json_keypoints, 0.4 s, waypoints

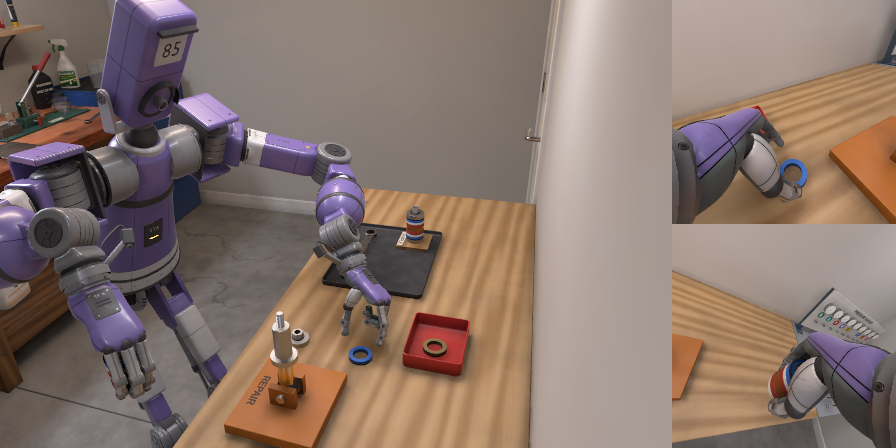R 526 -352 246, 1 -3 -100, 99 -16 1, 41, tips 16 18 124, 22 73 125, 4 75 125, -12 68 122. L 591 104 52, 8 -45 -89, -99 -16 0, 42, tips 15 -8 124, 14 -85 125, 7 -44 74, -10 -40 66. Base. Camera 1135 -622 775, -57 69 -45, 78 62 -4
{"right": {"points": [525.2, -347.8, 366.2, 495.8, -347.1, 245.9, 555.9, -356.8, 246.6], "thumb": [16.2, 17.9, 124.3], "index": [21.5, 73.0, 125.1], "middle": [3.7, 74.6, 125.5], "ring": [-12.4, 68.0, 122.0]}, "left": {"points": [581.6, 158.2, 158.8, 560.3, 99.2, 52.0, 621.1, 109.1, 52.1], "thumb": [14.7, -7.9, 124.3], "index": [14.4, -85.3, 125.2], "middle": [6.6, -43.8, 73.9], "ring": [-10.3, -40.4, 66.1]}, "base": [0.0, 0.0, 0.000]}

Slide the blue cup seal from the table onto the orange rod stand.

{"right": {"points": [525.3, -347.7, 366.7, 503.1, -348.3, 246.5, 548.7, -355.6, 247.0], "thumb": [17.8, 38.1, 120.2], "index": [20.3, 61.7, 123.3], "middle": [4.6, 67.0, 123.5], "ring": [-12.4, 68.5, 122.0]}, "left": {"points": [583.0, 150.7, 123.1, 561.1, 91.5, 16.2, 623.3, 101.7, 16.4], "thumb": [14.8, -6.9, 124.3], "index": [14.4, -86.1, 125.2], "middle": [6.6, -43.9, 73.3], "ring": [-10.3, -40.4, 66.2]}, "base": [0.1, 0.0, 0.000]}
